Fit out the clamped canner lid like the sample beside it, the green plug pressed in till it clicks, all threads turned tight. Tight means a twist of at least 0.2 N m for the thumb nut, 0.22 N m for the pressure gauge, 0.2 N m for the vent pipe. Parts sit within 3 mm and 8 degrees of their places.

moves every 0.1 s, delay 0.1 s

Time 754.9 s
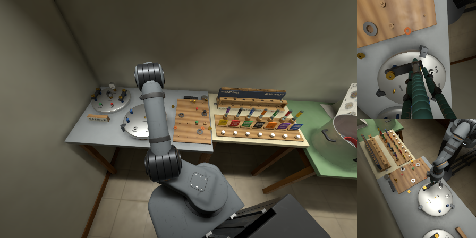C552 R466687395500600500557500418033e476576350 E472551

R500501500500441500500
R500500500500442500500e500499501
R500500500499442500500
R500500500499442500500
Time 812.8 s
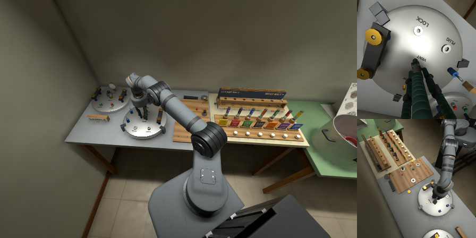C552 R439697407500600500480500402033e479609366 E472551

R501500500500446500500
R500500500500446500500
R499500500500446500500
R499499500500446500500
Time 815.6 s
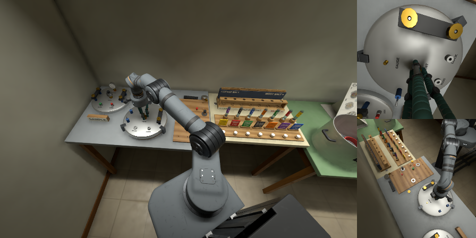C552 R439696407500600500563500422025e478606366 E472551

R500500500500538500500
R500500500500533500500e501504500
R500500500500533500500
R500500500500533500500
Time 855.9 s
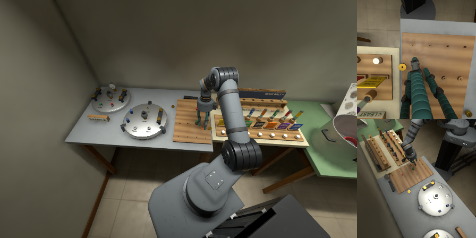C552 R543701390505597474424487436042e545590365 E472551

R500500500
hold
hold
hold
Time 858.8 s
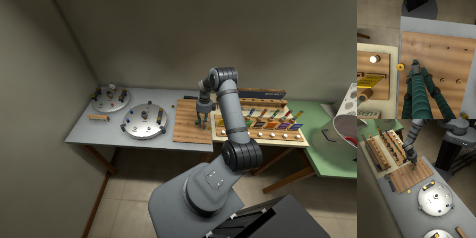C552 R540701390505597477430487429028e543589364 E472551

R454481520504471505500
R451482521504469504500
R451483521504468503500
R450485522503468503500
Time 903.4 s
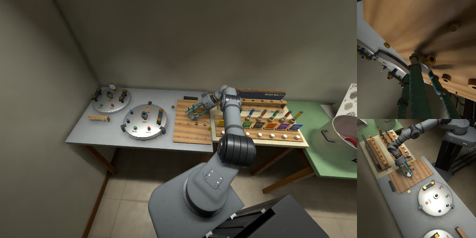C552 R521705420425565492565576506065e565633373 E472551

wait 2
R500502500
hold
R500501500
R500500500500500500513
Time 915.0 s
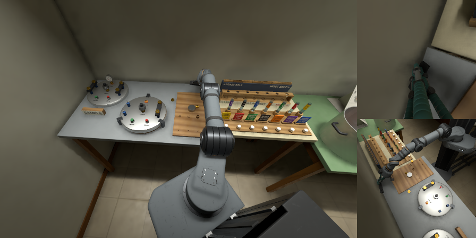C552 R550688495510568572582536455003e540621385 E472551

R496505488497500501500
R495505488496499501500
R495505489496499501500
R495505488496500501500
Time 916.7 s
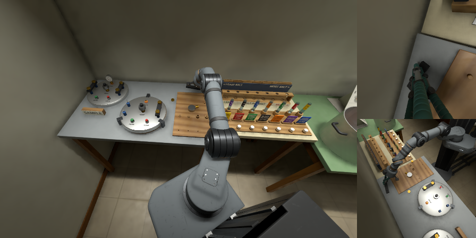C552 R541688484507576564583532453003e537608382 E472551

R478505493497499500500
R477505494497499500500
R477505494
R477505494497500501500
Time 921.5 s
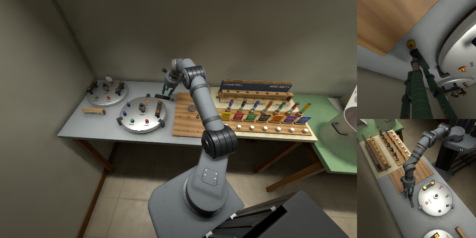C552 R477680453465590528473519406045e518597379 E472551

R498501500480525519500
R498504501479526518500
R496507501483520513500
R495508501489512508500
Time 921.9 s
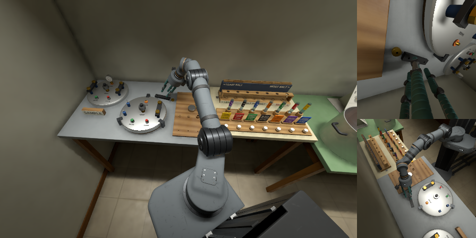C552 R476680453451585519442485420045e521603383 E472551

R496506501495505504500
R499503501499502501500
R500501500500501500500
R500500499500500500500
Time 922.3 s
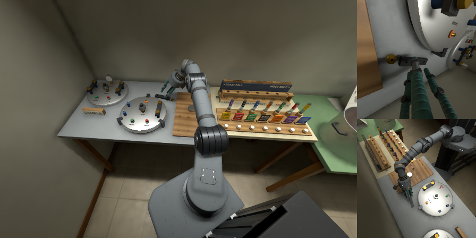C552 R474683454447583516435472429045e521608385 E472551

hold
hold
R497506500500501500500
R492511500500502500500
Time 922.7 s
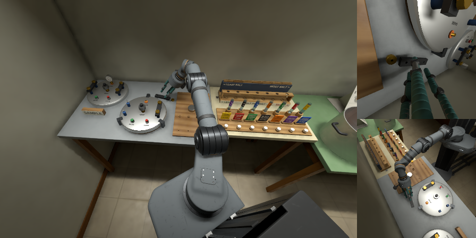C552 R474683454447583516435472429045e521608385 E472551

R490514500
R490513502
R494510502
R496507502
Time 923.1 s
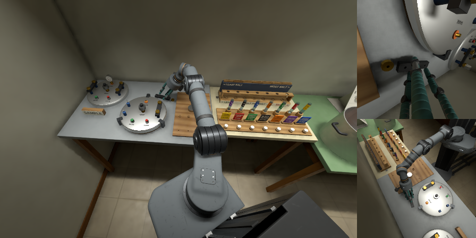C552 R470688454447583517434472430045e519611385 E472551

R498503501
hold
hold
R500500500500500500489
hold
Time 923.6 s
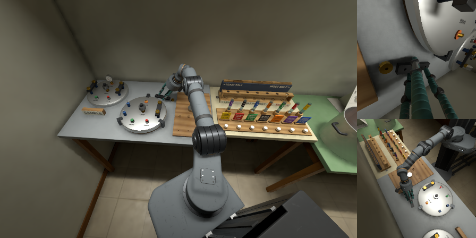C552 R470690454447583517434472430045e517613385 E472551

R500500500
hold
R501500500500500500489
hold
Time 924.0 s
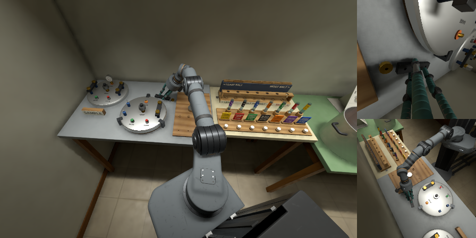C552 R470690454447583517434472430034e517613385 E472551

hold
hold
hold
hold
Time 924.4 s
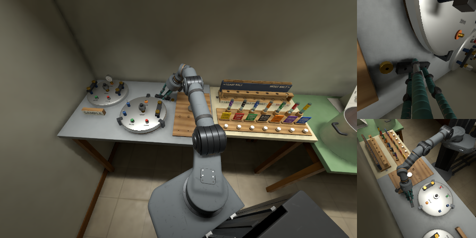C552 R470690454447583517434472430033e518613385 E472551

hold
hold
R499487500504496499500
R498474499508490496500
R494466495516478491500e498473490
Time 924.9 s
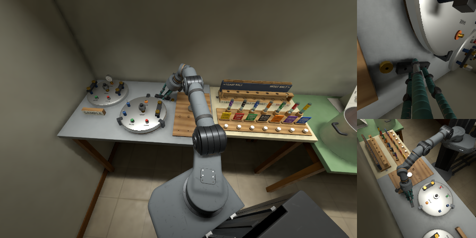C552 R470688454447583517435474428033e518611385 E472551

R489467491524466487500
R484470487527460485500
R482473486527459484500
R480477485526459483500
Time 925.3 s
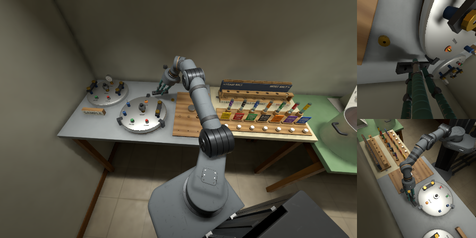C552 R465674451453585522472510405033e516598379 E472551

R480479484525459482500
R480481484523459481500
R479482484522459480500
R478484484522459479500e484487481
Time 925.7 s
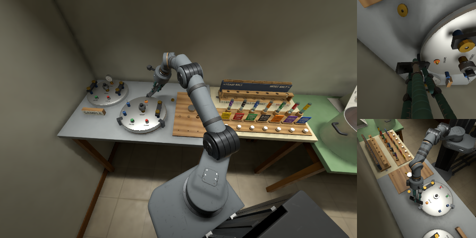C552 R456664443462588530545546423033e509587369 E472551

R479485483521459479500e484489483
R480485483519459478500e483490484
R479486483518458477500
R477487483518458476500
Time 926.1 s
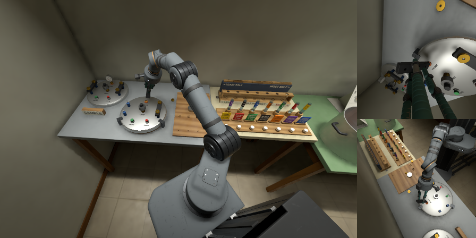C552 R447658436470588536590538481033e501582361 E472551

R478488483517459475500
R478488483515459474500
R478489482514459474500
R478491482513459473500
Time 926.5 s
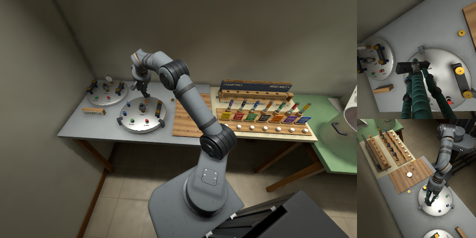C552 R437652429479588542589500545033e492578355 E472551

R477490482512458472500
R477491482511459471500
R477492482510459471500
R477493482509460470500
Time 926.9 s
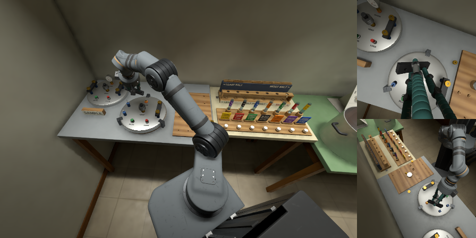C552 R428648421488587547539460583033e481575349 E472551

R477494481508459470500
R476496481506460469500
R477499481505460468500
R478505483504460468500
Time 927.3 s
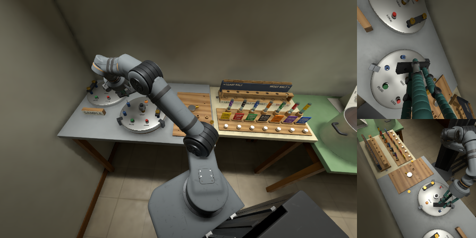C552 R418646413497586552465451580033e468575344 E472551

R482511486504462469500
R489515492502474478500
R496517496501487489500e492512499
R500512500500495496500e499507501
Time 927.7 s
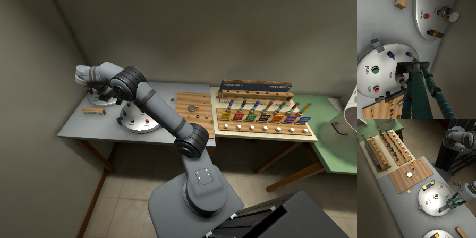C552 R411650408504583555420469552033e460577341 E472551

R501506500500498499500e499504501
Re501501500
hold
hold
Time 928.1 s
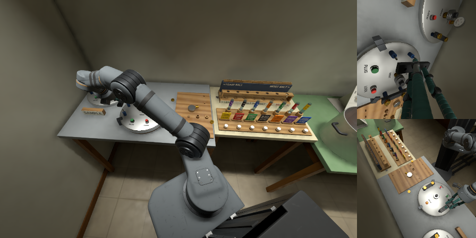C552 R411654408505583556417472548033e459580341 E472551

hold
R500510499500499500500
R499520498
R499523498500499500500
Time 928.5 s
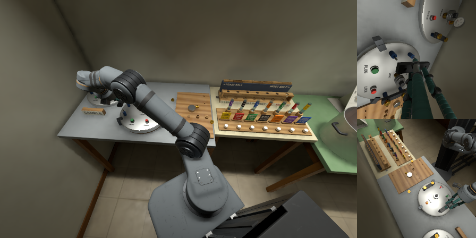C552 R411656408505583556417472548033e459581341 E472551

R499518499
R500510499
hold
hold
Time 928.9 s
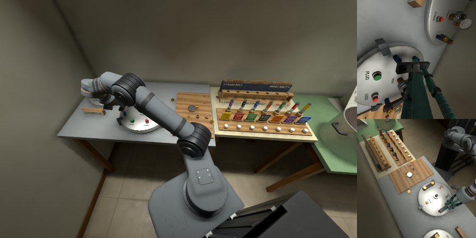C552 R411663407504583556416472547033e458583341 E472551

hold
R499502500
R499504500
R499505500
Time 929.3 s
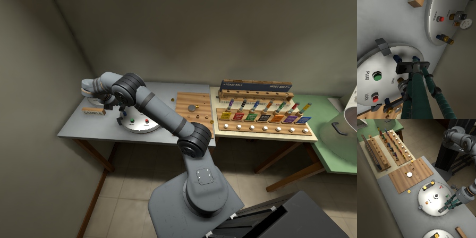C552 R411663407504583556416472547033e458584342 E472551

R500505500
R500503500
R500501500
hold
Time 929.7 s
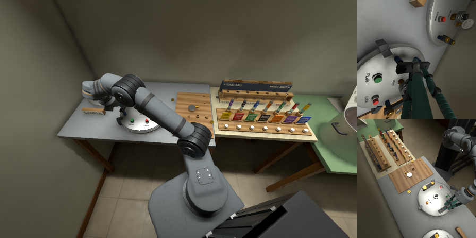C552 R411665407504583556416472547033e458584342 E472551

hold
R500503500
R500506500
R500508500
R500507500
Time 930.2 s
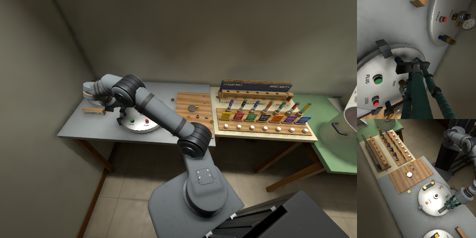C552 R411667408504583556416472547033e457585342 E472551

R500506499
hold
hold
R500502500
R500499500
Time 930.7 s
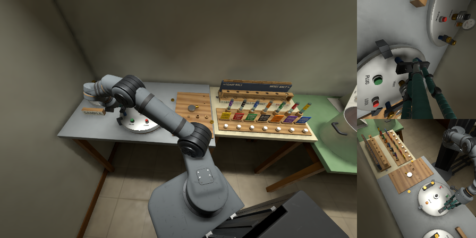C552 R410667408504583556416472547033e457585342 E472551

R499499500
R498499501
R498500500
R498500499
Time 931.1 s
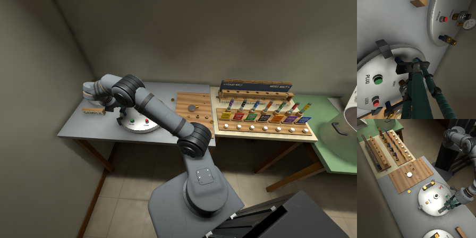C552 R411667408504583556416473547033e457585342 E472551

hold
R499500498
hold
R500500498
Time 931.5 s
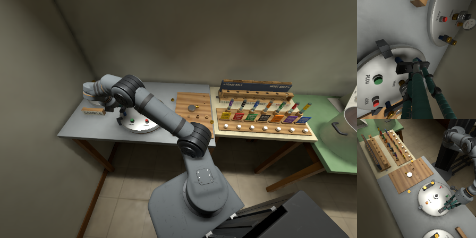C552 R411667407504583556416472547033e457585342 E472551

hold
R501500499
hold
R501500500500500500500
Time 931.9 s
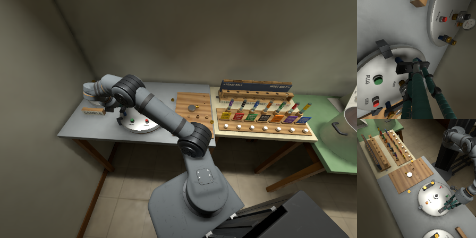C552 R411667407504583556416472547033e458585342 E472551

R501500501
hold
R499499502
R498499501
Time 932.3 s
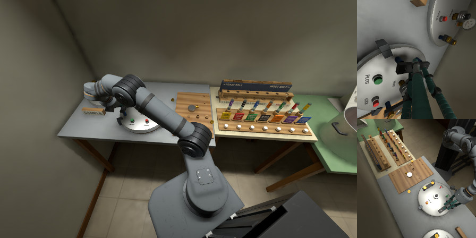C552 R411667408504583556416472547033e458585342 E472551

R498500500
R498500499
hold
R498500499
R499500499
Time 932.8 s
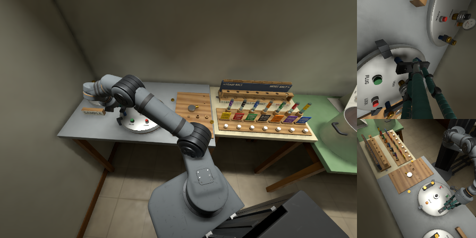C552 R411667408504583556416472547033e457585342 E472551

R500500499
R500501499
R500503499
hold
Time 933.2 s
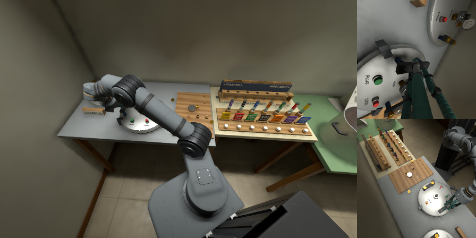C552 R411667408504583556416472547033e457585342 E472551

hold
R500501500
R499499500
hold
R498500501
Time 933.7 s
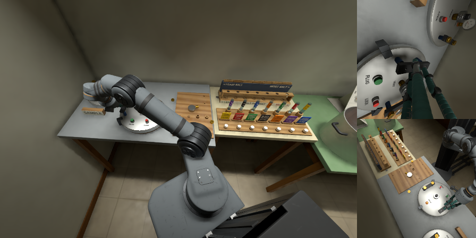C552 R411667407504583556416472547033e457585342 E472551

R498500502
R499500502
R500500502
R501500501
